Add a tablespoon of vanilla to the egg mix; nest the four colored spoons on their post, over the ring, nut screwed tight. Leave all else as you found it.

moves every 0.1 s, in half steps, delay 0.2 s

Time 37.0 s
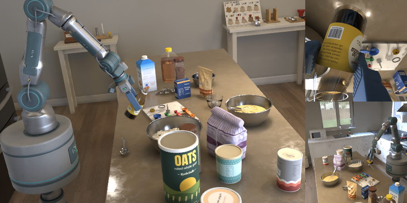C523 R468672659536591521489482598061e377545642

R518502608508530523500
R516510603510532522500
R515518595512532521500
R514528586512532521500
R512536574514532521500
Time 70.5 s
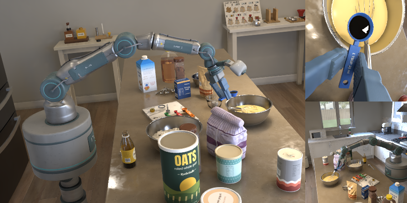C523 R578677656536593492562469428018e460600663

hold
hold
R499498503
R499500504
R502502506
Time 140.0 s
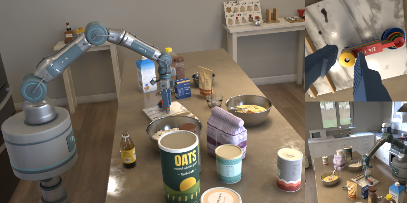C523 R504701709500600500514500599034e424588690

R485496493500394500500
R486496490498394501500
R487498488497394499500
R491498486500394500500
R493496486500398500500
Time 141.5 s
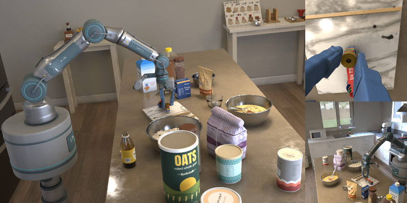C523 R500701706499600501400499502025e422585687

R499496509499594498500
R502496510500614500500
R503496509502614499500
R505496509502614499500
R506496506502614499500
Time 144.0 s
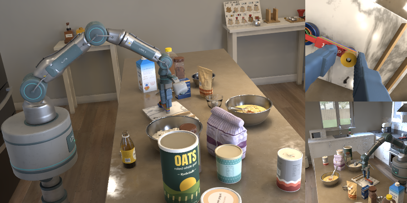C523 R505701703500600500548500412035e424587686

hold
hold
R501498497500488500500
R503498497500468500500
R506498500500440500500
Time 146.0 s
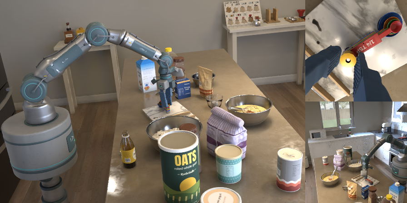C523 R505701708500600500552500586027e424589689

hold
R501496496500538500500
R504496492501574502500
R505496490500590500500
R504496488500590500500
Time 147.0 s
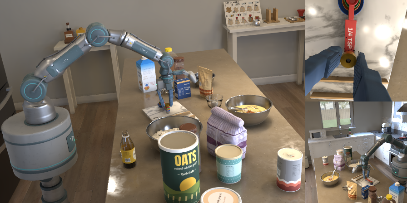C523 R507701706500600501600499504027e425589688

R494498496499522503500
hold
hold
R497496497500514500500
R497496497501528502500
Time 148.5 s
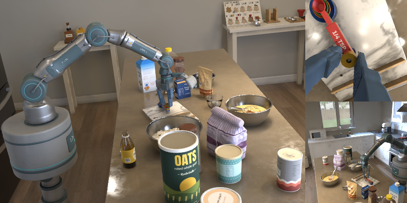C523 R506701704500600500591500458035e425589687

hold
hold
R499482498
R501466496
R498448494501498497500
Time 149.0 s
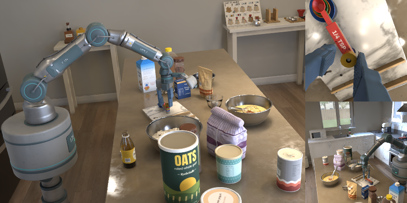C523 R506701704500600500591500459037e425589687

R490442495501496496500
R482434496502490487500
R473434495503486478500
R468430493503484473500
R467430491501482474500
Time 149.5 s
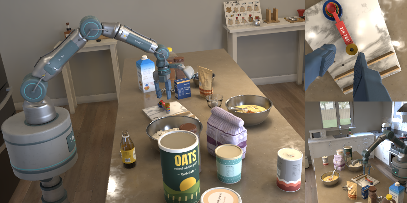C523 R504687703507600501593494463037e419580686

R469430492501482474500
R469436492502484476500
R479458495501490485500
hold
R500498500
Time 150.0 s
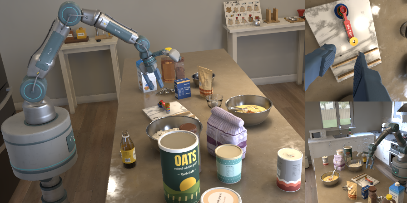C523 R496670702530595506593472477037e398560681

hold
hold
hold
R497496499
R497496499
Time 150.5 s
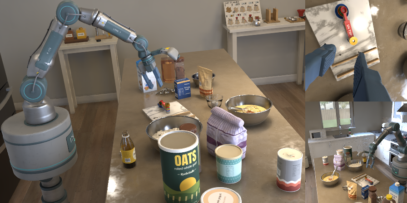C523 R496670702530595506593472478037e396559681

R497496499
R497496499502500499500
hold
hold
hold
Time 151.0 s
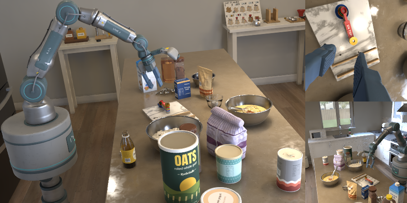C523 R496670702530595506593472478037e396559681

hold
hold
hold
hold
hold
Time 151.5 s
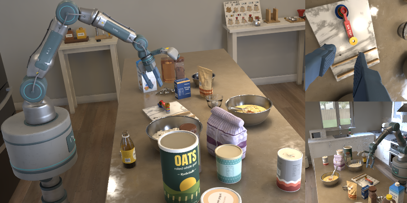C523 R496670702530595506593472478037e396559681

hold
hold
hold
hold
hold
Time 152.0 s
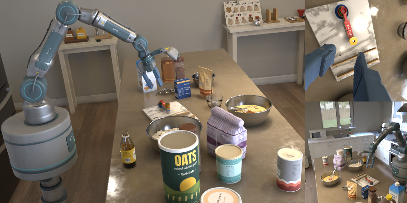C523 R496670702530595506593472478037e396559681

hold
hold
hold
hold
hold
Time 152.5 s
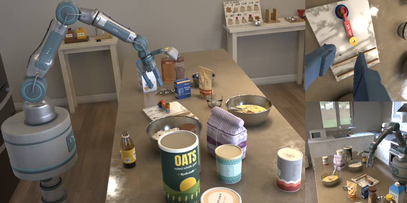C523 R496670702530595506593472478037e396559681

done
